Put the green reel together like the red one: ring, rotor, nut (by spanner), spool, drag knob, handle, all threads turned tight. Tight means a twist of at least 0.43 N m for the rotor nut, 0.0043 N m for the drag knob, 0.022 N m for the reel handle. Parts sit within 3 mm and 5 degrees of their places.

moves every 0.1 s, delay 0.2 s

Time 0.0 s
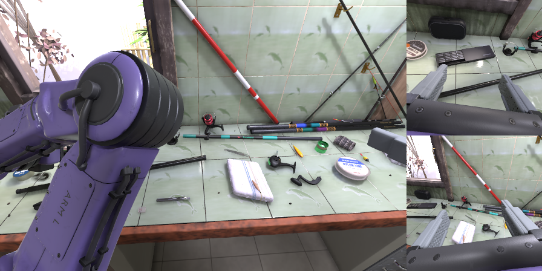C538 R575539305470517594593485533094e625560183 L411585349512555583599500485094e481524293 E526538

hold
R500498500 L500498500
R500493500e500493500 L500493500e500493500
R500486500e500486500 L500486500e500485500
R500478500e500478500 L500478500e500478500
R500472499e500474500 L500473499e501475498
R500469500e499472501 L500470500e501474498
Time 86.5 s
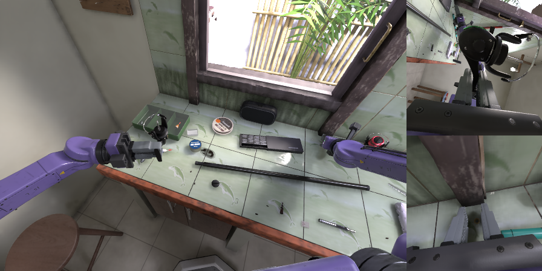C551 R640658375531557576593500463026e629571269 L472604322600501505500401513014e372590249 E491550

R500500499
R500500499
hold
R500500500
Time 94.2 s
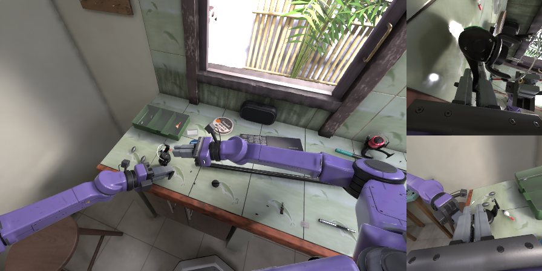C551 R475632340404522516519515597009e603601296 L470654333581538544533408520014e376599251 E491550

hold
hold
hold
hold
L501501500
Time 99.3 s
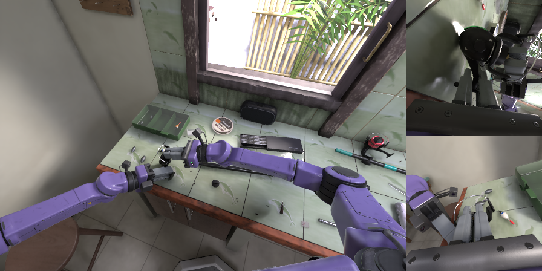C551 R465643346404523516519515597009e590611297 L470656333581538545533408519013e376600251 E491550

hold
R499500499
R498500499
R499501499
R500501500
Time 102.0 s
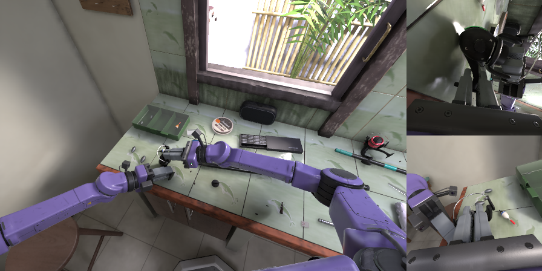C551 R465644346404522516519514597009e589613297 L470656334581538545533408520014e376600251 E491550

hold
hold
L500500500500500500513
hold
L499499500
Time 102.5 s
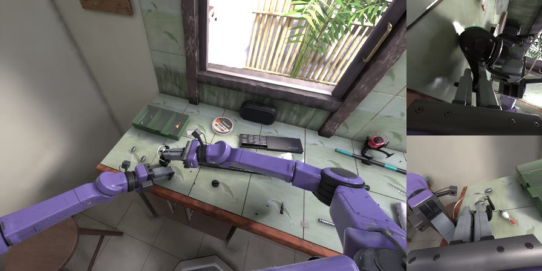C551 R465644345404523516519514597009e589613297 L470656334581538545533408520019e376600251 E491550

L493496496
L486493492
L479490488502502501500
L475488487506505504500
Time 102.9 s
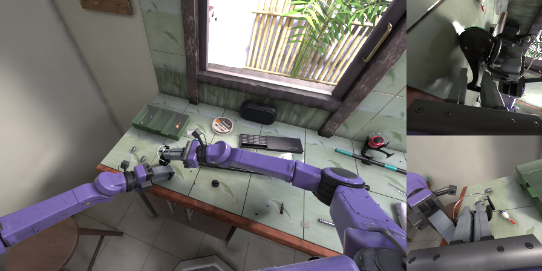C551 R465644345404523516519515597009e589613297 L469655333581538545533408520026e376600250 E491550

L476489491516514510500
L481490497527523515500
L486492506534529517500
L490493511537531517540
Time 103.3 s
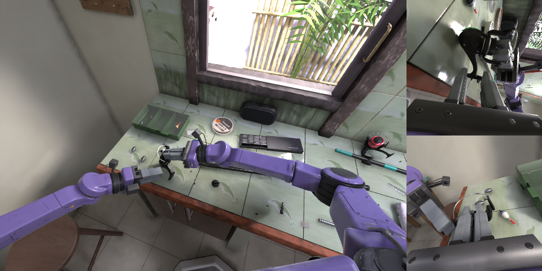C551 R465644346404523516519514597009e589613297 L460651329582539541541409504026e372595244 E491550

L492493515538532515540
L493494516539532514540
L494494517540532511522
L494494517541532508500
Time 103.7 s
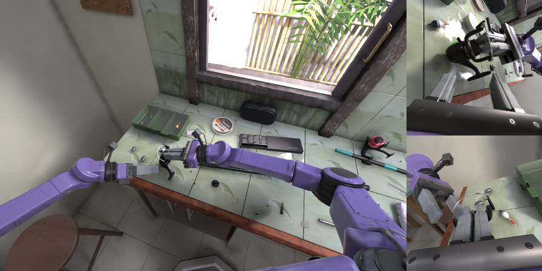C551 R465644345404523516519514597009e589613297 L456649333587541526548430447069e373597247 E491550

L495494517541531506500
L496494517540530504500
L505499517530523502500
L515503517518513500500
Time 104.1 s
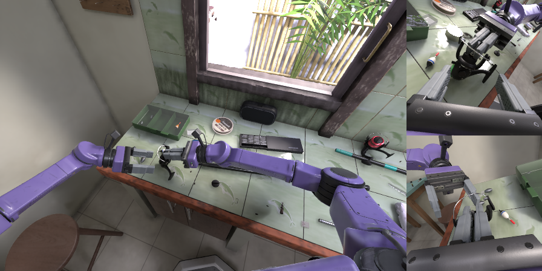C551 R465644345404523516519514597009e589613297 L454646339591540511523474406082e378600255 E491550

L524508512508505500500
L526510506
L524510502
L519508501
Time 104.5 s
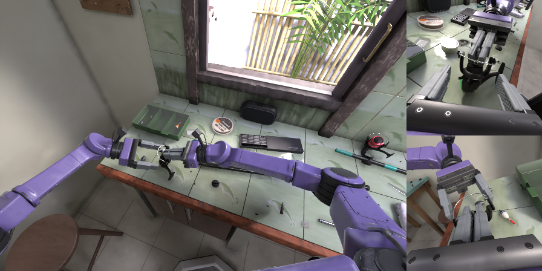C551 R465644345404523516519515597009e589613297 L460648344592539505507496400082e385603264 E491550

L512505501
L505503500500500500460
L501501500500500500460
L499500500500500500460
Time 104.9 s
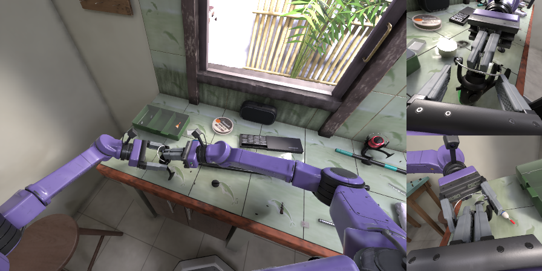C551 R465644345404523516519514597009e589613297 L466650345592539505507496400082e388605266 E491550

L499500500500500500490
L499500500500500500490
L500500500500500500490
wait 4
R500500499500500500510
R500500499500500500506
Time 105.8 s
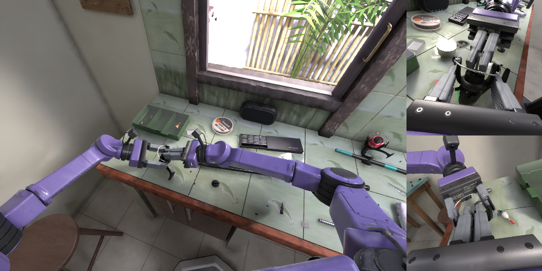C551 R465644346404523516519514597009e589613297 L466651345592539505507496400062e388605267 E491550

hold
hold
R500499500499499497500
R500498499498498490500
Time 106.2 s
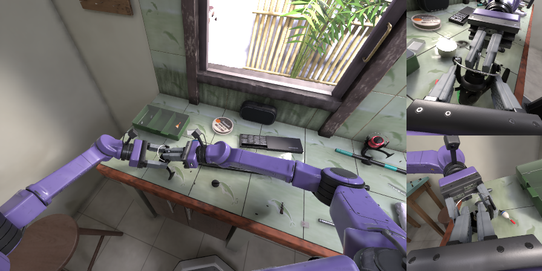C551 R465644345404522516519514597015e589613297 L466651345592539505507496400062e388605267 E491550

R500498499497497483500
R501500500496497480500
R501502500496497478500
R502503500496497478500
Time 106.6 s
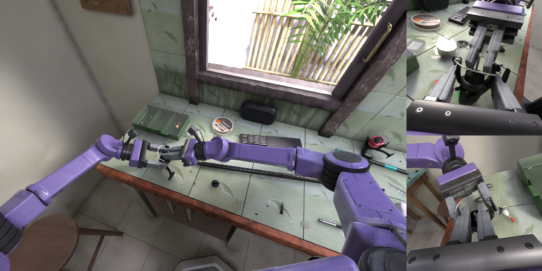C551 R464644345407535513519514597015e589602303 L466651345592539505507496400062e388605266 E491550

R502502501496496478500
R502502501496497478500
R501502501496497478500
R501502500496497478500
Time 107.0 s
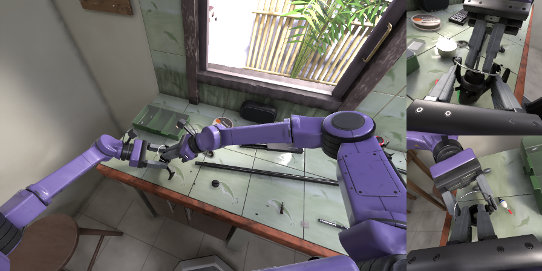C551 R465645345420559506519515597015e581578313 L466651345592539505507496400062e388605267 E491550

R501503500496497478500e462467501
R501502499496497479500
R501502499496497479500
R501503499496496479500
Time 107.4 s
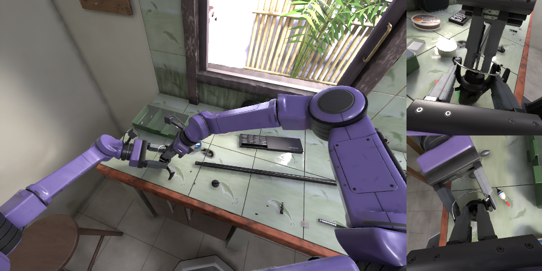C551 R465646345439579500519515597015e568563315 L466651345592539505507496400062e388605267 E491550

R501502499497497482500
R501501499498498489500
R501500500
hold
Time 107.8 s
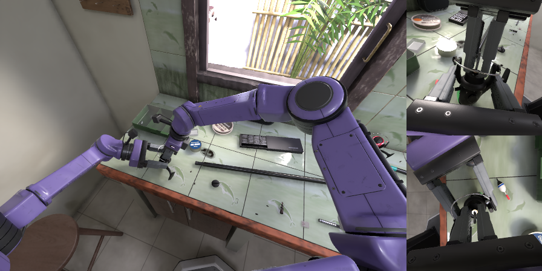C551 R466647345459591494519515597015e555558314 L466651345592539505507496400062e388605267 E491550

R500500500
hold
hold
hold
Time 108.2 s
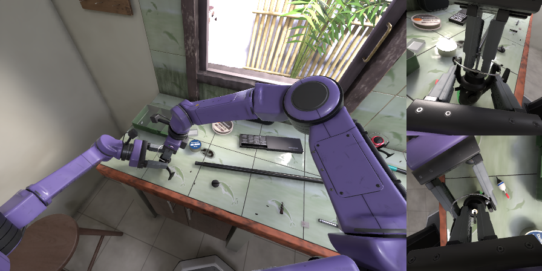C551 R466647345461592493519515597015e553557313 L466651345592539505507496400062e388605266 E491550

R500501500
hold
R499502500
R499502499
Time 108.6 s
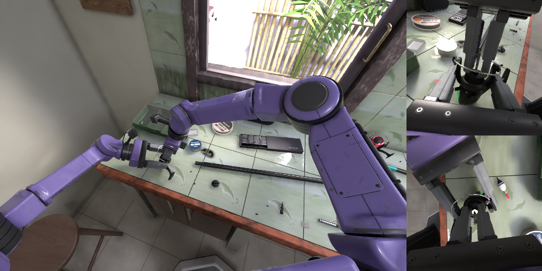C551 R466647345461592493519515597015e553557313 L466651345592539505507496400062e388605267 E491550

R499502499
R499502500
R499502500
R500500500
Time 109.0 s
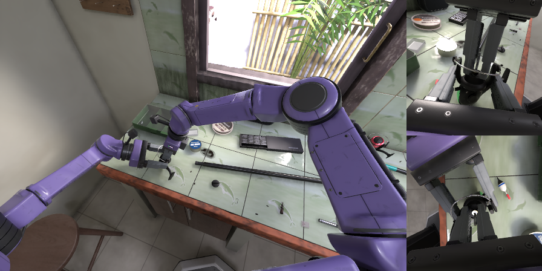C551 R466647345461592493519515597015e553558314 L466651345592539505507496400062e388605267 E491550

hold
hold
hold
hold
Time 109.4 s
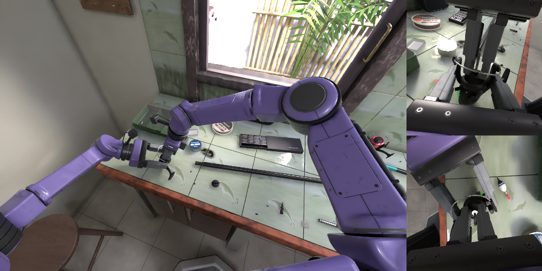C551 R465647345461592493519515597015e553558314 L466651345592539505507496400062e388605267 E491550

hold
R501500501
R501499501501500499500
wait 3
R500500500500500500494
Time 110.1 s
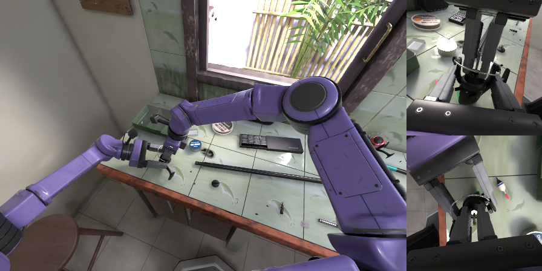C551 R466647345462592494519514597015e552557313 L466651345592539505507496400062e388605266 E491550

hold
hold
R500500500500500500497
hold
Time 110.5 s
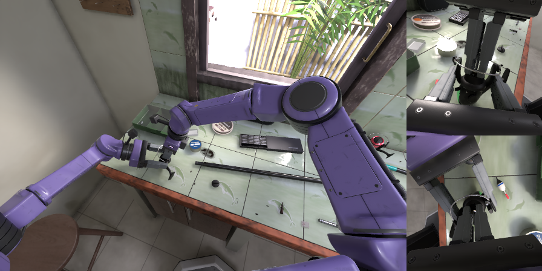C551 R466647345462592494519514597009e552557313 L466651345592539505507496400062e388605267 E491550

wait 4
L500499500
L501498500
hold
hold
hold
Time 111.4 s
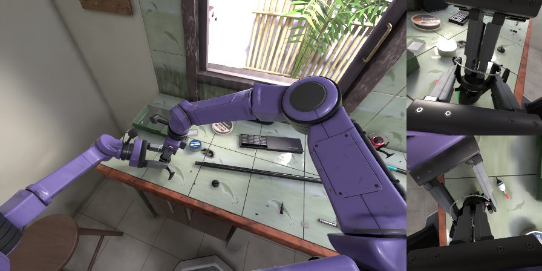C551 R466647345462592494519514597009e552557313 L466650345592539505507496400062e388605267 E491550

hold
hold
R500500500500500500507
hold
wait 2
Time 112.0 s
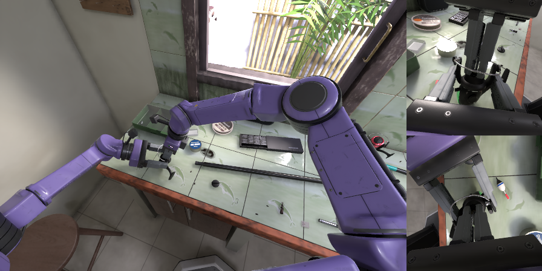C551 R466647345462592494519514597011e552557313 L466650345592539505507496400062e388605267 E491550

R500499500
R501497500
hold
R501497500 L500499500
R501499500 L501498500
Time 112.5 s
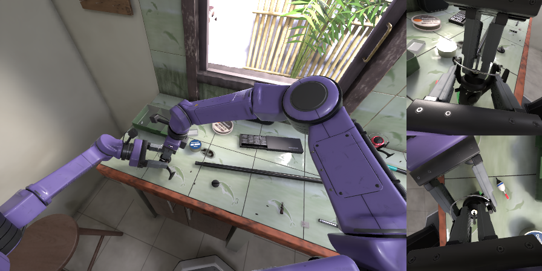C551 R466647345462592494519514597016e552557313 L466650345592539505507496400062e388605267 E491550

hold
hold
hold
hold
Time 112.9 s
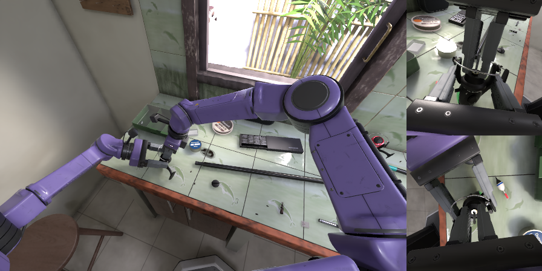C551 R466646345462592494519514597016e553557313 L467650345592539505507496400062e388605267 E491550

R499501499 L499501500
R499502499
R499503499 L499502499
R499503500 L499502499
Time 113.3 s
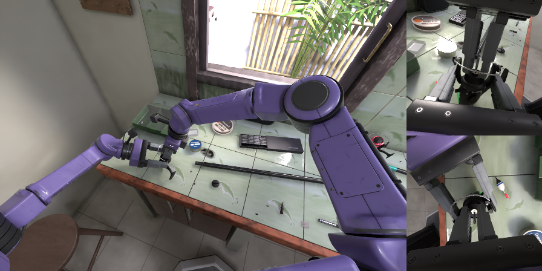C551 R466646345462592494519514597016e553557313 L467650345592539505507496400062e388605267 E491550

R499503500 L499503499
R499503500 L499503500
hold
hold
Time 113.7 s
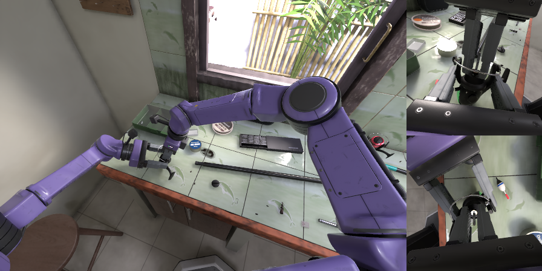C551 R466647345462592494519514597016e552558314 L466651345592538505507496400062e388605267 E491550

R499502500
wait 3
R500501500500500500493 L500501500
hold
R500501500
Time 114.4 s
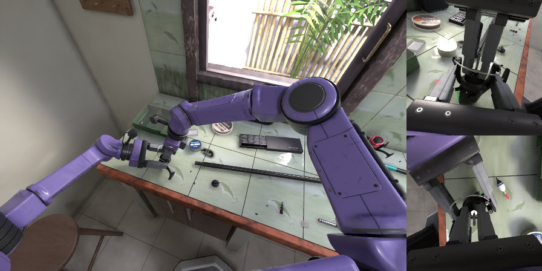C551 R465648345462592494519514597016e552558314 L466651345592538505507496400062e388605267 E491550

hold
R500501500498504499500
R500501500491520498500
R500501500484539497500
R500501500479552496500e490489496
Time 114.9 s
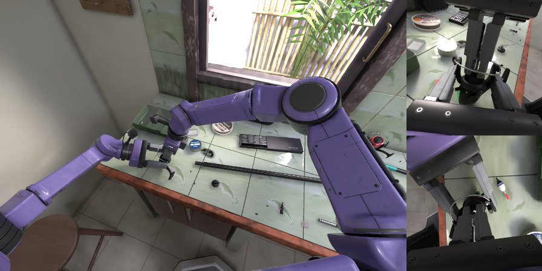C551 R466647345462592494520514597010e552558314 L466651345592539505507496400062e388605267 E491550

R500501500477556496500
R500501500477557496500
R500501500476557496500
R500501500476557495500
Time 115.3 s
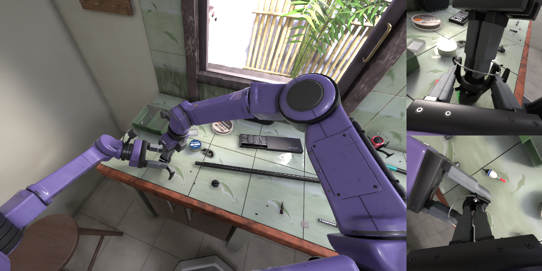C551 R466648345462592494568533566010e550555313 L466651345592539505507496400062e388605267 E491550

R500501500476556495500
R500501500477556495500e495497498
R500501500477557496500e500500500
R500501500477557496500
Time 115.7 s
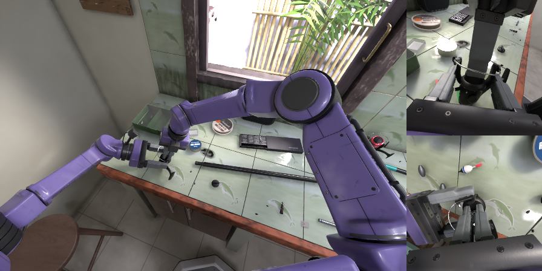C551 R466648345462592494592538494010e547552311 L466651345592539505507496400062e388605267 E491550

R500501500477557496500e499500500
R500501500476556495500e500501500
R500501500476556496500e501502501
R500501500476557496500e500501500
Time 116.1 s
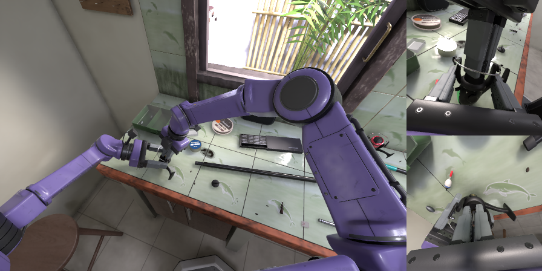C551 R466647345461592494563522426010e546551311 L466651345592539505507496400062e388605267 E491550

R500501500477557496500
R500501500476557495500
R500501500478553496506
R500501500485537497500
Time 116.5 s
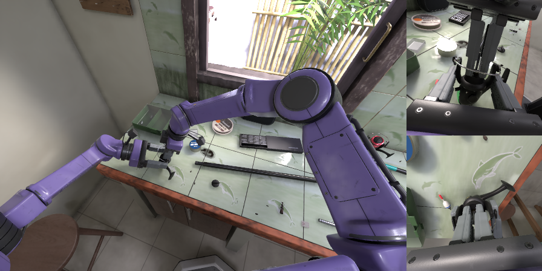C551 R465647345461592494498493400010e546551311 L466650345592539505507496400062e388605267 E491550

hold
hold
R499500501501497500500
R499500501508479501500
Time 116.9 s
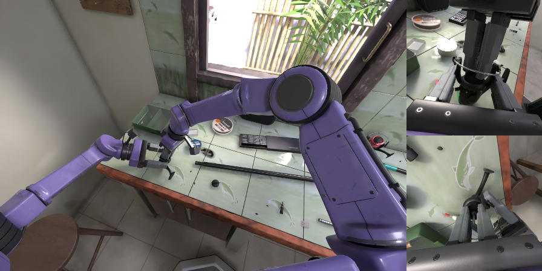C551 R466647345462592494450474417016e544549310 L466650345592539505507496400062e388605267 E491550

R499499501517459503500
R500500500522446504500
R500500500524442504500
R500500500524442504500
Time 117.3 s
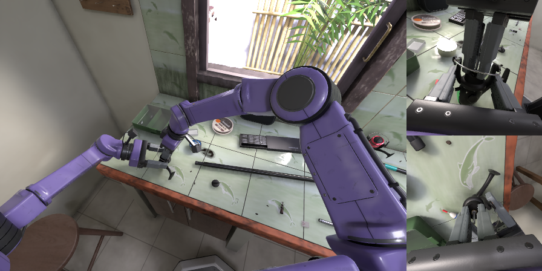C551 R466647345462592494470482406016e545550310 L466650345592539505507496400062e388605267 E491550

R500500500524441504500e508508504
R500500500524441504500
R500500500524441504500
R500500500524442504500
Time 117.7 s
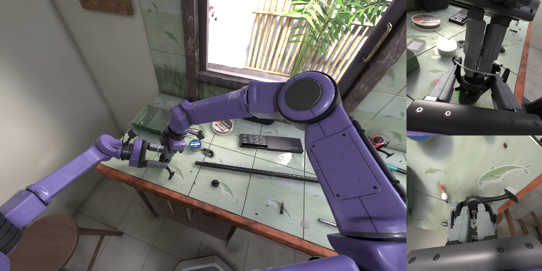C551 R466647345462592494542511410016e549554312 L466650345592539505507496400062e388605267 E491550

R500500501524442504500
R500500500524441504500
R500500501524441504500
R500500500524441505500
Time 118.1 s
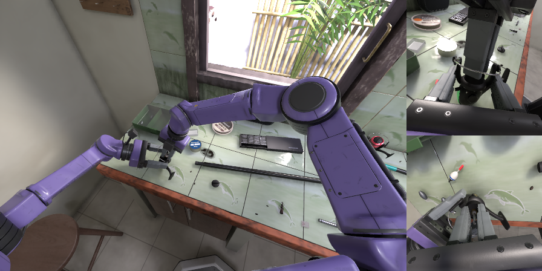C551 R466647345462592494589534469016e552558314 L466651345592539505507496400062e388605267 E491550

R500500500524441505500e504507502
R500500500524442504500
R500500500524442504500
R500500500524441504500
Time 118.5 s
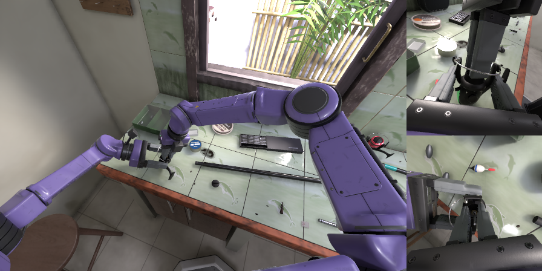C551 R466647345462592494580536547016e555562315 L466651345592539505507496400062e388605267 E491550

R500500500524441504500
R500501500524441504500
R500500500524441505500
R500500500524441504500e502505501
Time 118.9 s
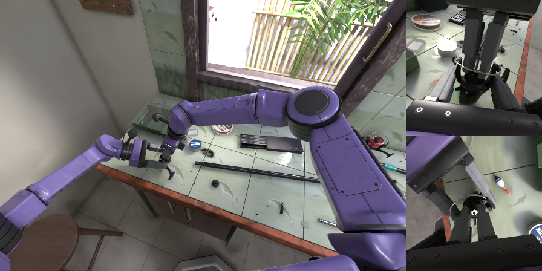C551 R466647345462592494523516596016e556564315 L466651345592539505507496400062e388605267 E491550

R500500500524441504500
R499500500524442504500
R500500500524442504500
R500501500524441504500
